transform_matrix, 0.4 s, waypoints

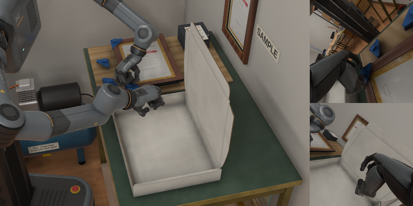R 546 -109 1031, 30 25 -92, 70 61 39, 14, tips 18 25 107, 26 67 109, 6 44 74, -13 41 67. L 424 165 891, 19 -21 -96, 86 50 6, 6, tips 16 -30 107, 25 -61 109, 6 -45 64, -14 -43 56. Camera 653 -1254 2077, -7 74 -67, 100 9 0
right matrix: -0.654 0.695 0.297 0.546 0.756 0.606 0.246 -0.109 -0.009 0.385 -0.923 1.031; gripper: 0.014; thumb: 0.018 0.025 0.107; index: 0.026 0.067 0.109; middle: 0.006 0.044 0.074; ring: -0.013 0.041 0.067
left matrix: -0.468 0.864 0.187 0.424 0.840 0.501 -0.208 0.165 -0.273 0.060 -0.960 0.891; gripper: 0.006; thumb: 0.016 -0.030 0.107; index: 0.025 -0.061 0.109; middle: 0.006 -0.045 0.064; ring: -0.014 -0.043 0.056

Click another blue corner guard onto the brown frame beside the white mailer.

right matrix: -0.655 0.695 0.297 0.546 0.756 0.607 0.245 -0.108 -0.010 0.385 -0.923 1.032; gripper: 0.015; thumb: 0.017 0.025 0.107; middle: 0.006 0.044 0.075
left matrix: -0.467 0.865 0.184 0.424 0.841 0.498 -0.211 0.164 -0.274 0.056 -0.960 0.898; gripper: 0.000; thumb: 0.020 -0.042 0.103; index: 0.024 -0.049 0.102; middle: 0.006 -0.045 0.063; ring: -0.013 -0.043 0.056
